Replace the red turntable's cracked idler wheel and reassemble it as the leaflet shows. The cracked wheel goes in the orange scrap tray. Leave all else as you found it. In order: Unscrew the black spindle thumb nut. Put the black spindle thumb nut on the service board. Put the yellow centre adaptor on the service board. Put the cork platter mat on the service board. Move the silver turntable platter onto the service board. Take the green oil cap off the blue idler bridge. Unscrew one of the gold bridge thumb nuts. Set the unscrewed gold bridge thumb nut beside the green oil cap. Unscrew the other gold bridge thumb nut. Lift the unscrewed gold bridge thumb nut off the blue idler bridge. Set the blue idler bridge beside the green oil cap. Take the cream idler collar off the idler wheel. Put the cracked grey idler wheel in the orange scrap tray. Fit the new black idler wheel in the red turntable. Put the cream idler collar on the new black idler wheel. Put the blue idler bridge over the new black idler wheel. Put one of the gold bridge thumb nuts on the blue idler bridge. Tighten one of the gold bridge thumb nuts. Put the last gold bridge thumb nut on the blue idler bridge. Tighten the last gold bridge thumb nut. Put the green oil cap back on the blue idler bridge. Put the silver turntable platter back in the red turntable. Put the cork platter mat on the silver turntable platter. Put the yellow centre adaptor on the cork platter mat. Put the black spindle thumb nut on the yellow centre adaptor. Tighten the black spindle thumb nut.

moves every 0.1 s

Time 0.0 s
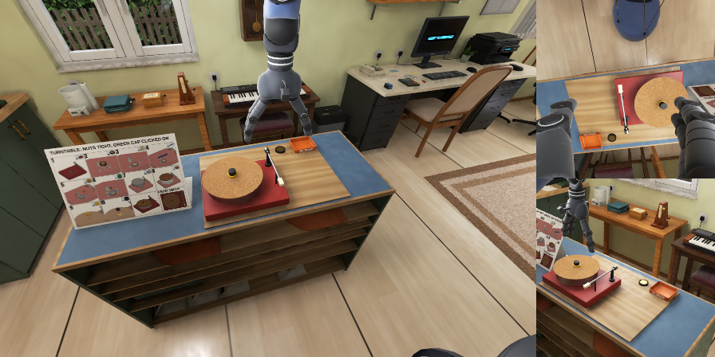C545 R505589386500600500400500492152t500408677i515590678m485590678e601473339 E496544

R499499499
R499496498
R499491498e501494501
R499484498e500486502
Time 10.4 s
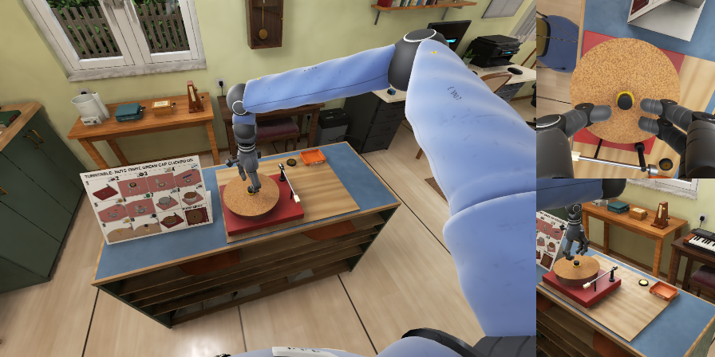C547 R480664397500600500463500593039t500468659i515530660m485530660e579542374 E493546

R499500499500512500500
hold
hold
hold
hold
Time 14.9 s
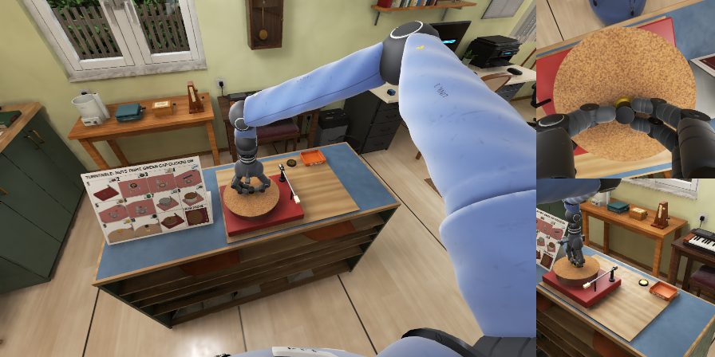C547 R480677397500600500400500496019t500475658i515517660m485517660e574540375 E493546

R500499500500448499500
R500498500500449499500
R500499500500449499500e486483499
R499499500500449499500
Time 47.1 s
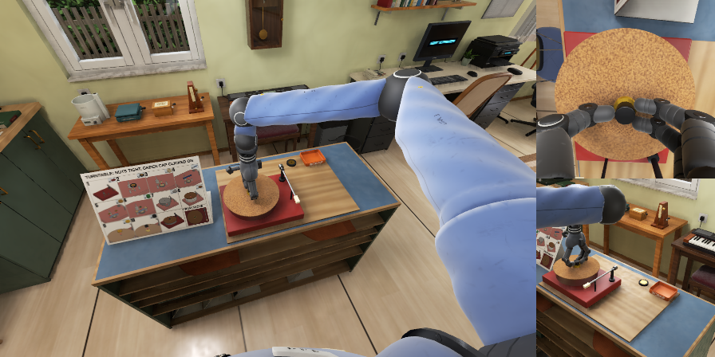C547 R480675397500600500472500596025t500472659i515520660m485520660e581562374 E493546

R499499499500459500500i500495500m500495500e498491501
R499498498500450500500i500495500m500500499
R500498498500449499500t500503499i500500499m500499499e495486502
R500498498500449499500t500506498i500498498m500497498
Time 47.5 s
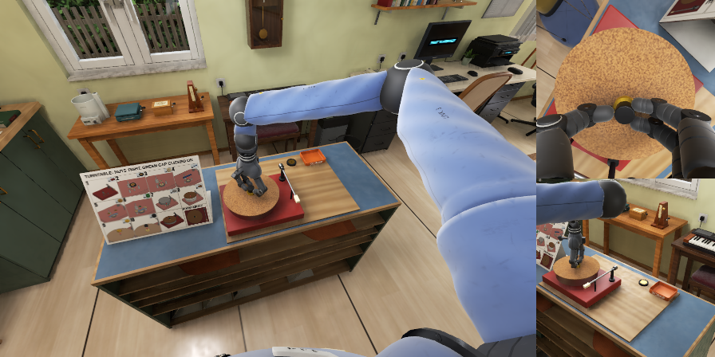C547 R480675397500600500419500559023t500472659i515518661m485518660e580556375 E493546

R500499498499449500500t500509497i500495497m500494498
R500499498499449500500t500508497i500494497m500494497e497485501
R500499498500449500500m500493497
R499499498500449500500i500493497
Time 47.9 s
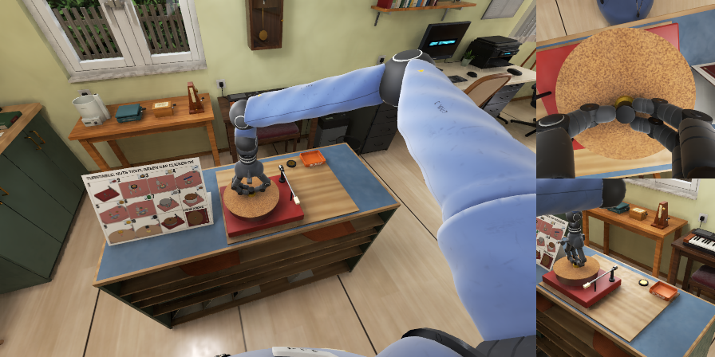C547 R480677397500600500401500488020t500475658i515518660m485517660e578552375 E493546

R500499499500449499500e493486500
R500499499500450499500
R500499499500450499500e492484500
R500499499500450500500
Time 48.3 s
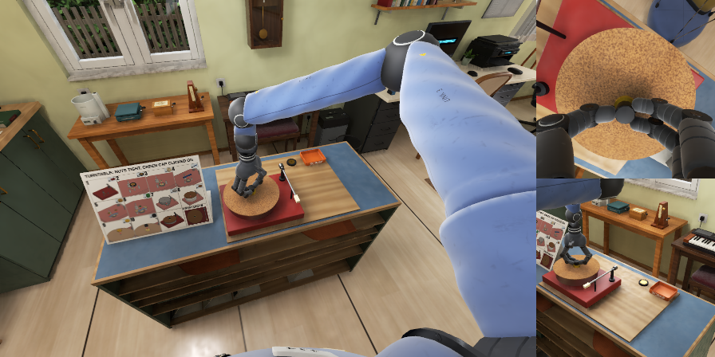C547 R480674397500600500429500430020t500475658i515518660m485517660e576542375 E493546

R500499499500449500500e491484500
R500499499500449499500
R500499500500449499500e489482499
R500499500500449500500
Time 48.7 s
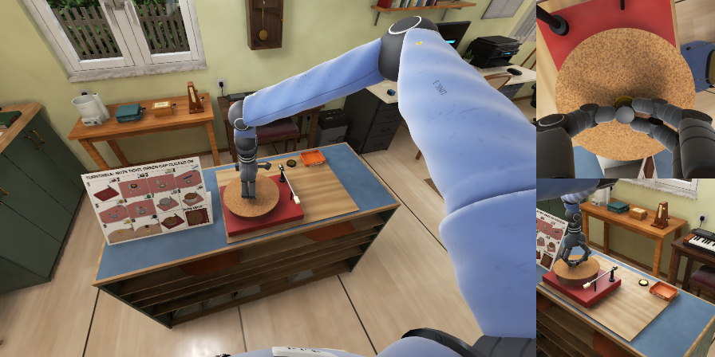C547 R480676397500600500505500400020t500475658i515518660m485517660e572536375 E493546

R500499500500449500500e490482498
R500499500500449500500
R500499500500450500500
R500499500500450500500e487481497
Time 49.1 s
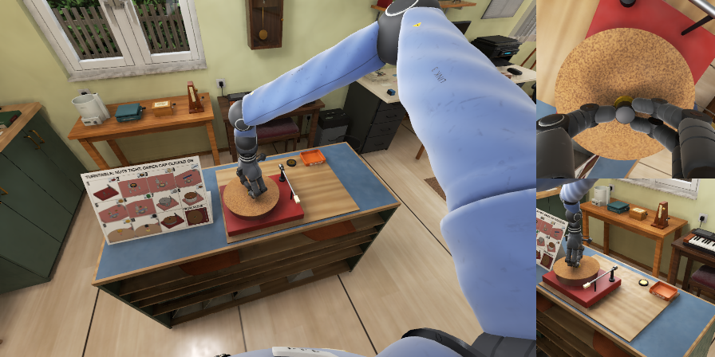C547 R480675397500600499572499430020t500475658i515518660m485517660e567527374 E493546

R499499500501449500500
R499499500501448500500
R499499500500449500500
R499498500500447500500e483482496
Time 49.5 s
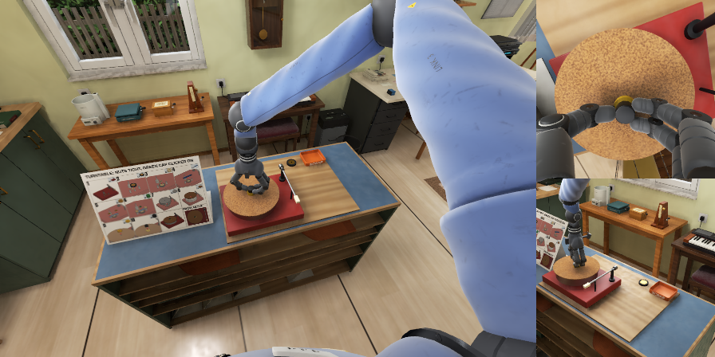C547 R480675397500600500599500488020t500475658i515518660m485517660e561519373 E493546

R499498500500447500500
R499499500500446500500
R499498500500460500500e486487496
R499498499500481500500
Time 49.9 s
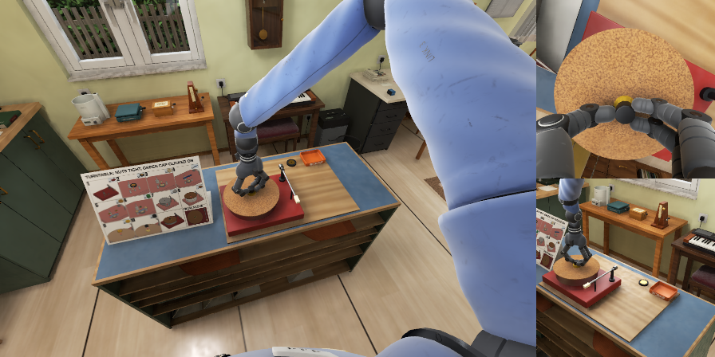C547 R480675397500600500577500564019t500475658i515518660m485517660e554511370 E493546

R499499499
R499499499
Rt500504499i500496498m500495497
R499498499
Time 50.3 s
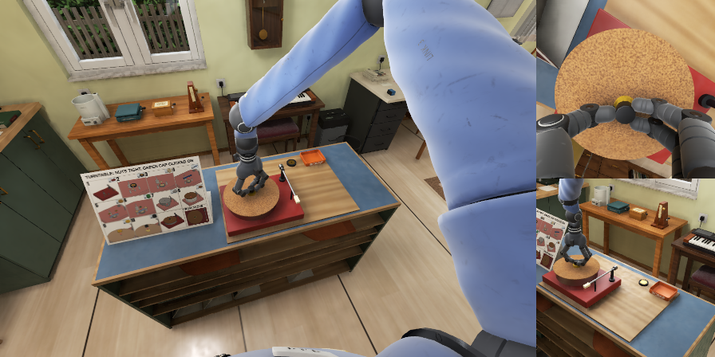C547 R480675397500600500574500567019t500475658i515518660m485517660e553510370 E493546

R499496499e507506502
R499495499e511509503
R499495499m500494497e511510503
R499496499m500495497e507507502
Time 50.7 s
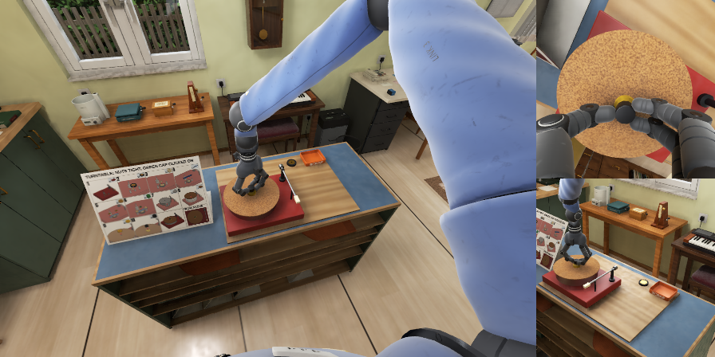C547 R480674397500600500574500567020t500475658i515518660m485517660e557512371 E493546

R499497498
R498498498
hold
hold
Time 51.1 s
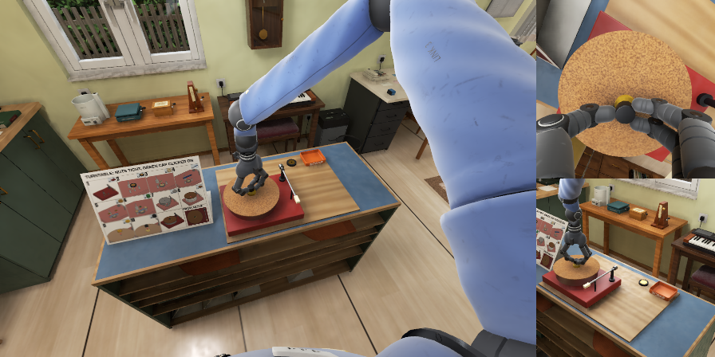C547 R480673397500600500574500567020t500475658i515518660m485517660e557512371 E493546

R500493499500503500500e508505502
R500483499500508500500e519508502
R508479505500520500500e529510502
R521482513500532500500m500494497e543523503
